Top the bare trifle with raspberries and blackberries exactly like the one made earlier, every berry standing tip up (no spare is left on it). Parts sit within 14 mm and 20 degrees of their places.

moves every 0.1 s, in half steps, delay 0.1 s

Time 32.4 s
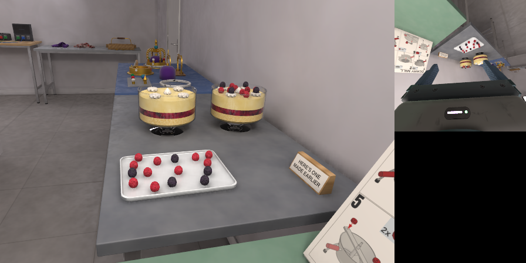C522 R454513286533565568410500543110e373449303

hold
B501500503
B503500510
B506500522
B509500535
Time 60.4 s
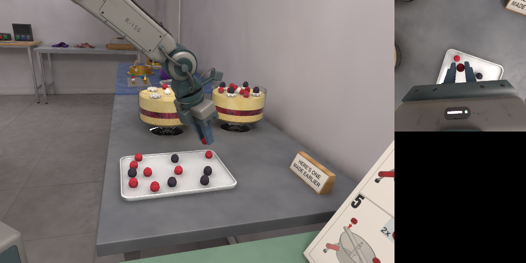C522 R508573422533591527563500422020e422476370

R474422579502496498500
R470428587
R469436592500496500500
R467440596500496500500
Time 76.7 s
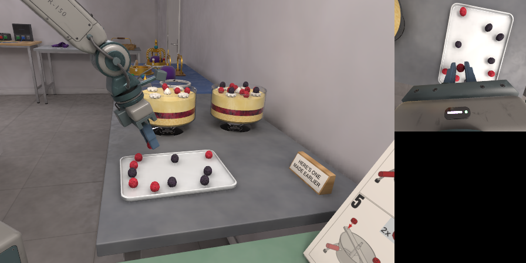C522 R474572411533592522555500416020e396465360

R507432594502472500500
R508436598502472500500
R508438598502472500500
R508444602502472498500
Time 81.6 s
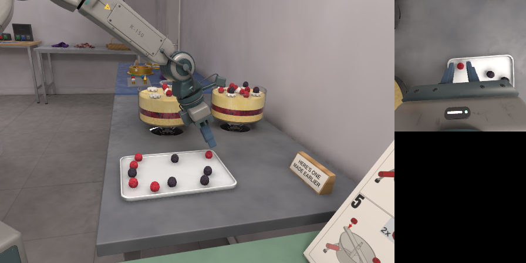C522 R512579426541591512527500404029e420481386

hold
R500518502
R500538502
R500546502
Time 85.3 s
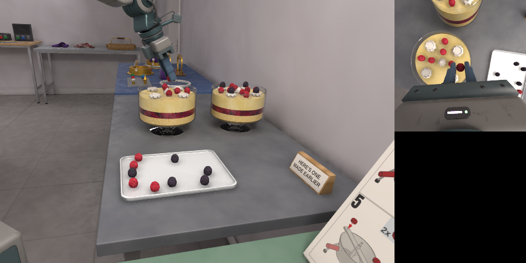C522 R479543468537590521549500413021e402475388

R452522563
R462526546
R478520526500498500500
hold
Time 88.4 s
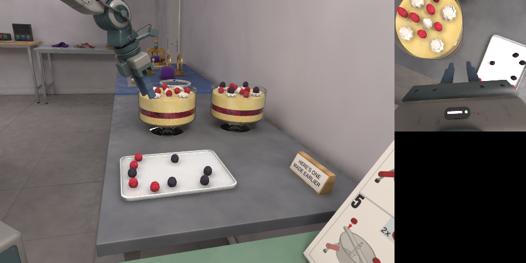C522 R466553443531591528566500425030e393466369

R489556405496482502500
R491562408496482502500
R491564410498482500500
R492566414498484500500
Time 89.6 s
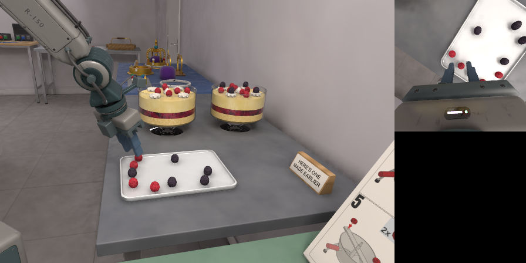C522 R462579408523592531580500440030e394464357

hold
R502520500
R502540500
R502548500
R502540502
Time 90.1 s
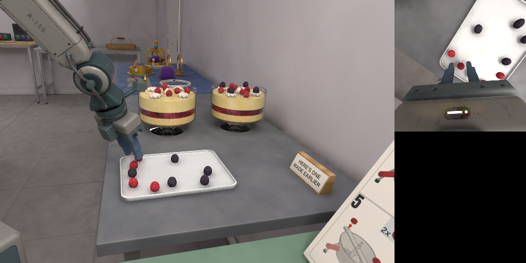C522 R462583408523592531580500441030e396464359

R500526500
R500516500
hold
hold
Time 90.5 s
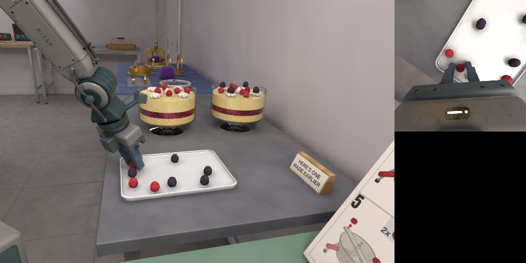C522 R462589408523592531580500441030e401466361

R500500500
R500500500500500500493
hold
hold
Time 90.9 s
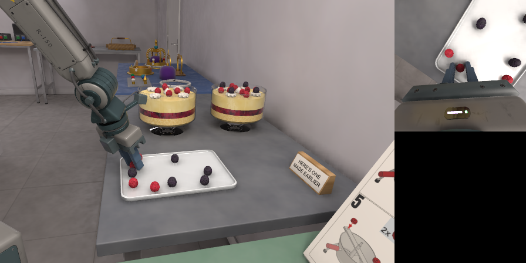C522 R462589408523592531580500440023e402466361

hold
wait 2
R500500500500500500497
R500500500500500500496
hold
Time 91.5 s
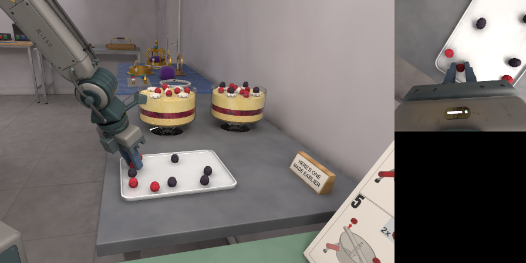C522 R462589408523592531580500440020e401466362

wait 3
R503476508
R506450518
R512426537500496500500
R517418553502490500500
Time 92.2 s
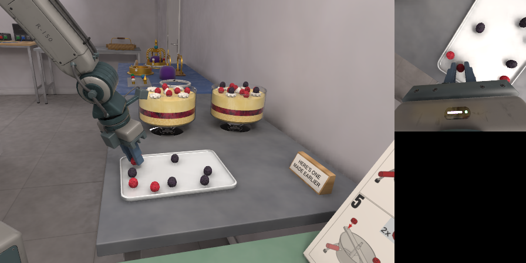C522 R463584409523592531580500441019e398465361

R523416568502482500500
R523420574502478500500
R526424582502476498500
R527428586502476498500
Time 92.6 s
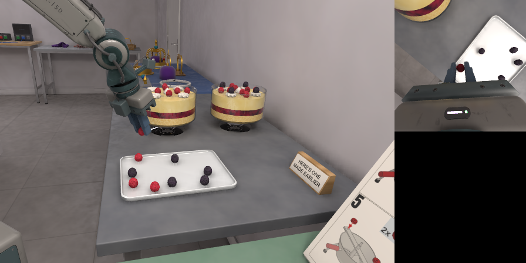C522 R467568422520592534586500449019e395464361

R527434588502476500500
R527438590502476500500
R531446593504476500500
R530452598504478498500
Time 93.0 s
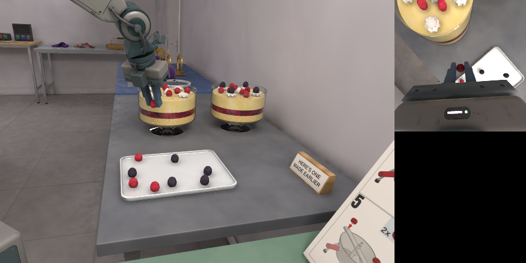C522 R472554439514591538593500464019e400467367

R530466596502480498500
R527476594502482500500
R526492580502486500500
R522502562
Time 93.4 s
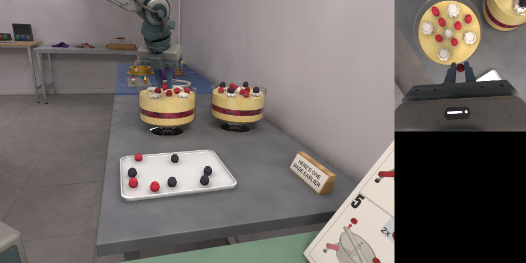C522 R478547458509591541598500478019e409473378

R512504535
hold
hold
hold
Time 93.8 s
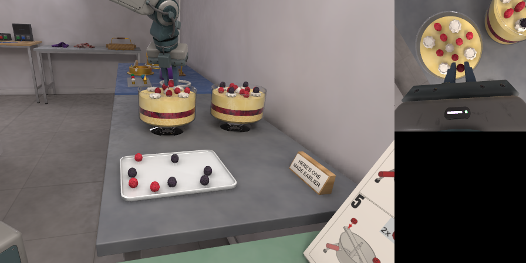C522 R481547467508591541598500481019e413477383

R500500500
R500510500
R498528498
R498542498
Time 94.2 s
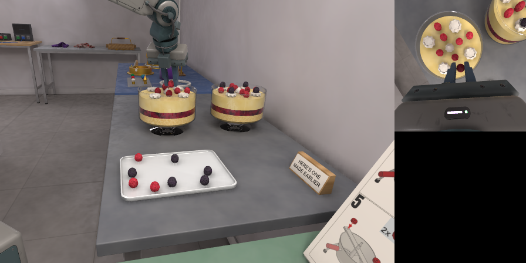C522 R481548467508591542598500481019e413477383

R498542498
R500532500
R500520500
R500510500500500500510
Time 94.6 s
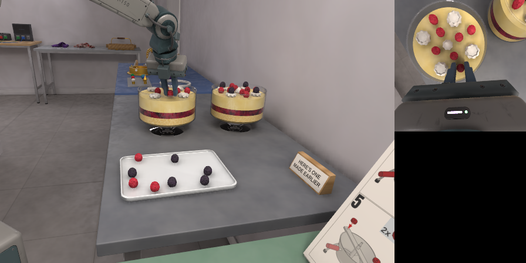C522 R480556466508590542598500481019e414477384

hold
hold
hold
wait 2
R500476498
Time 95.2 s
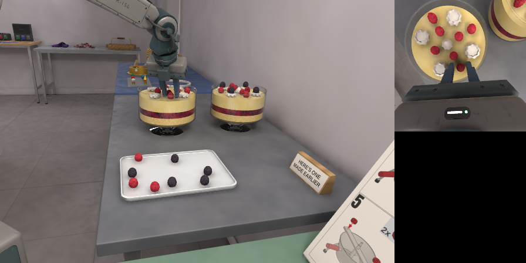C522 R480556466508591542598500481029e414478384

R497456490500502500500
R489464455500506500500
R484492417500510500500
R481518393500522502500
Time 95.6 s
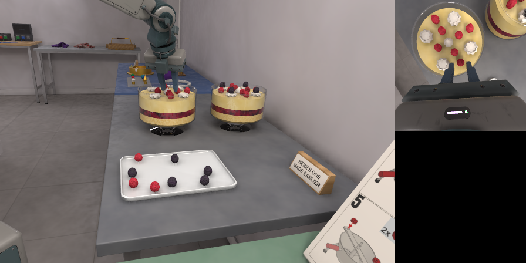C522 R479551461509591541598500478029e412475381

R483530389498532502500
R481538393498538502500
R481540393498540500500
R481542393498540500500
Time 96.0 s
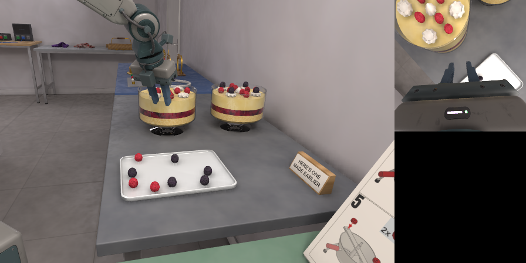C522 R476557439517591538591501458029e403468369

R481542393496540502500
R484544395496540502500
R484544395498540502500
R482546395498538500500
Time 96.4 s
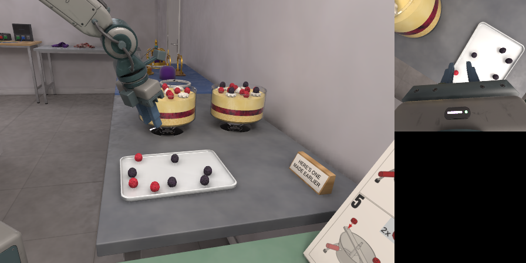C522 R472566418526591531575501434029e395464361

R482546395498538500500
R482546397498536500500
R482542403498532502500
R486536419498520502500
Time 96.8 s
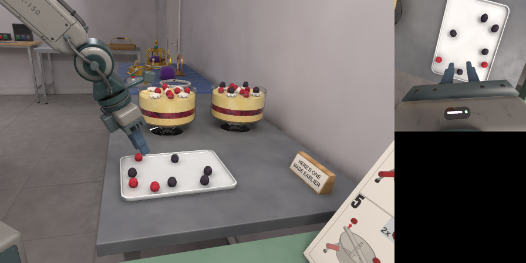C522 R468575397533592523556501417029e390463355

R488528439498510500500
R494516464
R499506486
hold
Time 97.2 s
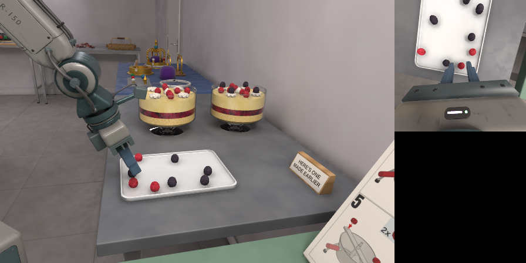C522 R466579386534592520550500413029e389463352

hold
hold
R500520502
R502538502
